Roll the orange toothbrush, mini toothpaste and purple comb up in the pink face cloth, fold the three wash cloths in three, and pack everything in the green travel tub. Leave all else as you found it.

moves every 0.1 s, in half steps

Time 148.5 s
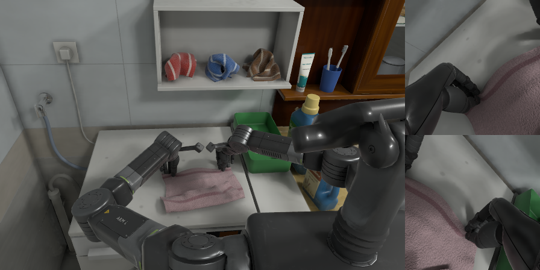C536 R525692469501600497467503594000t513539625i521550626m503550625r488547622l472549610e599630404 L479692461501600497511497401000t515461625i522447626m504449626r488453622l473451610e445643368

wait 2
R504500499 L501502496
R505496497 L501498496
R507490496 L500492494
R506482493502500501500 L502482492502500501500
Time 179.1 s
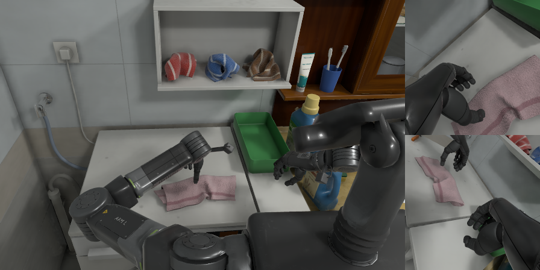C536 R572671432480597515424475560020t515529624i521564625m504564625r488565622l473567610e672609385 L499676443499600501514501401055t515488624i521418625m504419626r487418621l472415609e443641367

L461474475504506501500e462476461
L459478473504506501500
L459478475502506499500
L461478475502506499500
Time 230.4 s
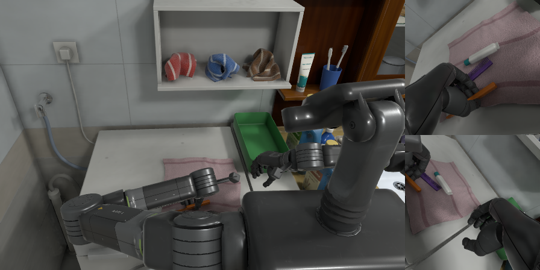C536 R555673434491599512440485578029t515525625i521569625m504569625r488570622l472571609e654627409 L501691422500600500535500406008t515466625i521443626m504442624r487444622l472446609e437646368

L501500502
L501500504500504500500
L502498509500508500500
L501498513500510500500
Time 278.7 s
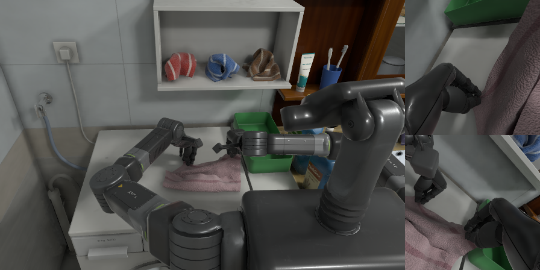C536 R532666459498595530479470593000t514539625i523551626m504550626r487547622l472549609e618627419 L494691476498600497450496413000t516463625i524451625m504451625r488453622l473451609e449641387

L495476495504492499500
L495474495504490499500
L495474495502492499500
L495478497502494499500
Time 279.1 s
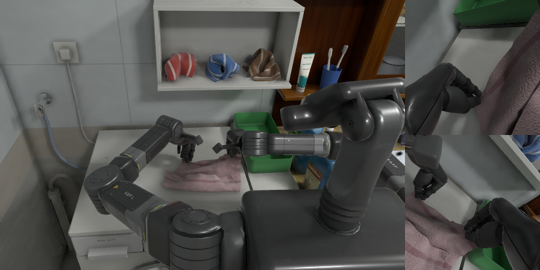C536 R532666459497595530479470593000t514539625i523551626m504550626r487547622l472549609e618627419 L492686476499600499455499411000t516463625i524451625m504451625r488453622l473451609e447639385

L497482497502494499500
hold
hold
hold
L499494498500498500500
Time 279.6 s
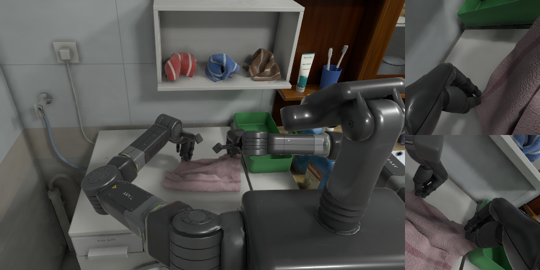C536 R532666459497595530479470593000t514539625i523551626m504550626r487547622l472549609e618627419 L492685475500600500457500410000t516463625i524451625m504451625r488453622l473451609e446639384

L493488494502494499500
L486482490507490498500
L480478489509486498500
L476472488511482497500
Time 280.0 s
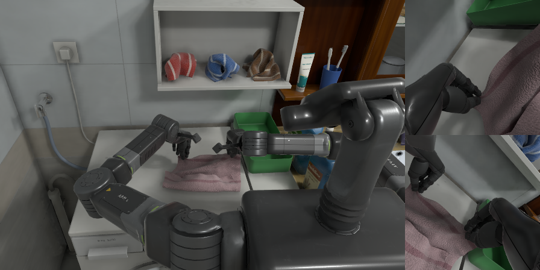C536 R532666459497595530479470593000t514539625i523551626m504550626r487547622l472549609e618627419 L488681474501600505465505406000t516462625i524451625m504451625r488453622l473451609e443638381

L477472486511482497500
L477474484509482496500
L478474482509482496500
L480472480511482497500
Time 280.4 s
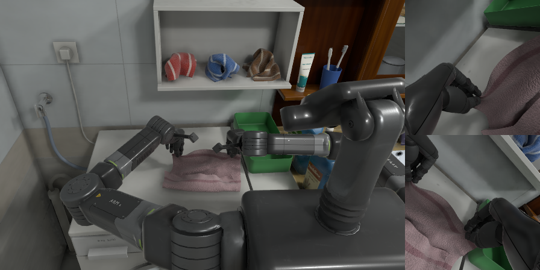C536 R532666459497595530479470593000t514539625i523551626m504550626r487547622l472549609e618627419 L483676471503599513478513403000t515462625i524451625m504451625r488453622l473451609e438637374

L484472475511482499500
L487476470511482499500
L491476465511482499500
L493476463511482499500
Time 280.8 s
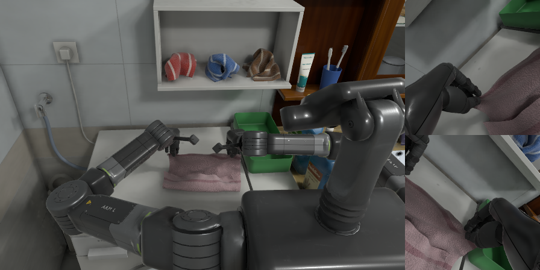C536 R532666459497595530479470593000t514539625i523551626m504550626r487547622l472549609e618627419 L480671465502598522492522403000t515462625i524451625m504450625r488453622l473451609e433636367

L494478461510482501500
L495478464512484501500
L494480466510484501500e483488471
L496484474506488500500
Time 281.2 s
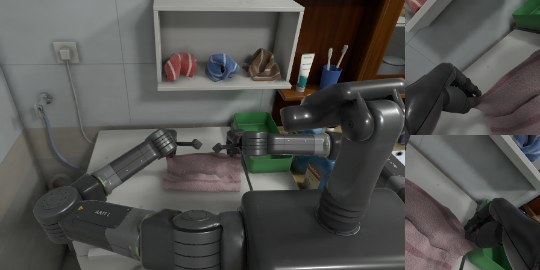C536 R532666459497595530479470593000t514539625i523551626m504550626r487547622l472549609e618627419 L479667459499596529502529404000t515462625i524451625m504450625r488453622l473451609e429635360

L498488483504492499500
hold
L501496496
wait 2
R503498497
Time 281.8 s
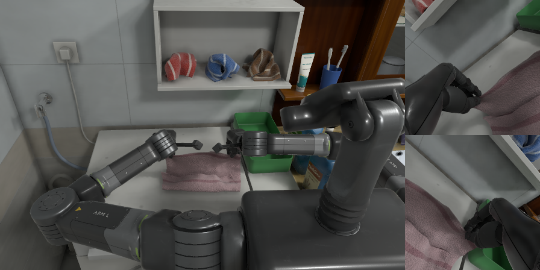C536 R532666459497595530479470593000t514539625i523551626m504550626r487547622l472549609e618627419 L478666457498595530506531405000t515462625i524451625m504450625r488453622l473451609e429634359

hold
hold
R504500493502500501500 L502500494502500501500
R504500486504500499500 L502502486504500501500
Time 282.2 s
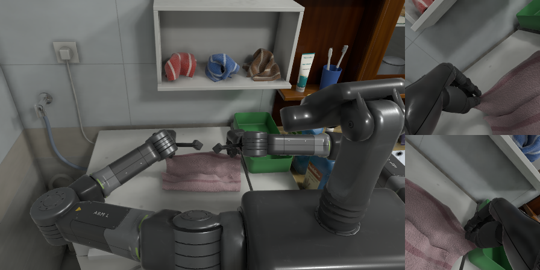C536 R532666459497595531479470593000t514539625i523551626m504550626r487547622l472549609e618628419 L478666457498595531506531405000t515462625i524451625m504450625r488453622l473451609e429634359

R505504474506500500500 L503504474508500502500
R503506464510500501500 L503504466510500501500
R507510458512500501500 L502508461512500501500
R507512456512500501500e499510498 L500510459512500501500
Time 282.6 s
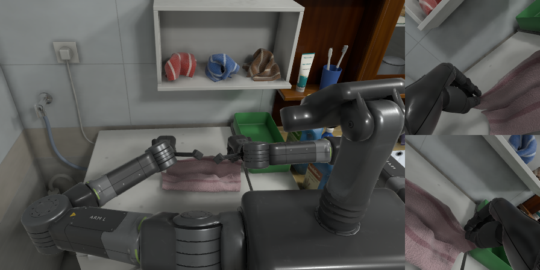C536 R532668453497593537479463591000t514539625i523551626m504550626r487547622l472549609e619630418 L478668451498593537505537407000t515462625i524451625m504450625r488453622l473451609e426633352

R507514458512500501500e494508498 L500514459512500501500
R507516458512500501500 L502516459514500502500
R506522460513500499500 L501522463512500501500
R505524464513500499500 L501524465512500501500
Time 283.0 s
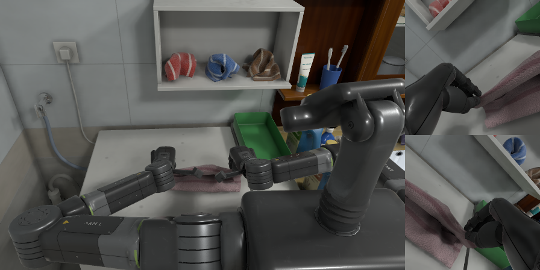C536 R533671444496589545480455587000t515539625i523551626m503550626r487547622l472549609e618633418 L479672443497589546505546411000t515462625i524451625m504450625r488453622l473451609e424632344

R507528467510500501500 L500528469510500501500
R507532467510500501500 L501530471510500501500
R506532469510500501500 L501532471510500501500
R506534470511500499500e485520494 L499534473512498501500
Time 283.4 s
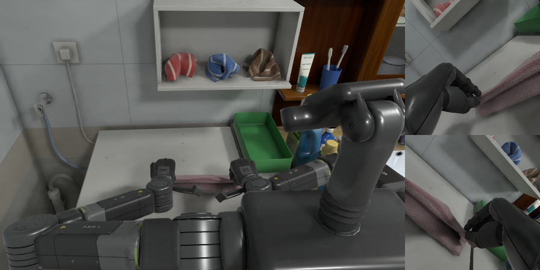C536 R534678438496585552480448583000t515539625i523551626m503550626r487547622l472549609e616639416 L479678437497585553505553415000t515462625i524451625m504450625r488453622l473451609e424632339

R507536473511500499500e483520494 L498536475510498501500
R507536475510502501500e486524492 L500536477510500503500
R506536479510502501500 L499534479508500502500
R505532481508500500500 L499530481508500502500
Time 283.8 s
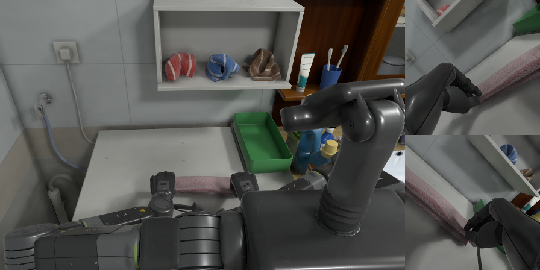C536 R534684433496581558480442579000t515539625i523551626m503550626r487547622l472549609e613643415 L479684432497581558504558419000t515462625i524451625m504450625r488453622l473451609e424634337

R506524485506500500500 L497524487506498502500
R504514491e498522491 L498516491504498501500
R505508497
hold
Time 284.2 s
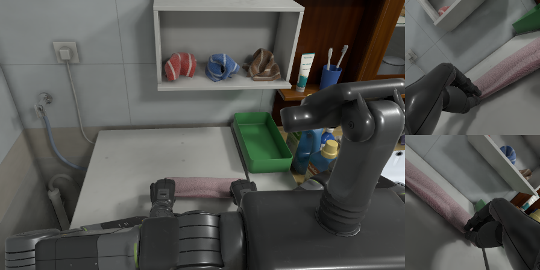C536 R534689430495579561480439577000t515539625i523551626m503551627r487547622l472549609e612648413 L479689430497579561504561421000t515462625i524451625m504450625r488453622l473451609e424636336

hold
hold
Rt502522491i497489495m501494496r500502500l500502500 Lt502477491i496511495m500504497r500499500l499498500
R504498501498500499500t501509496i498499498m501502498r500507500l499507501 L497498503498500501500t501490496i497500499m500496499r499492501l499495500
R504498501496500499500t501494499i498509499m500510498r499519502l499517501 L498498501496500501500t500505499i498489500m500489500r500486500l498487501
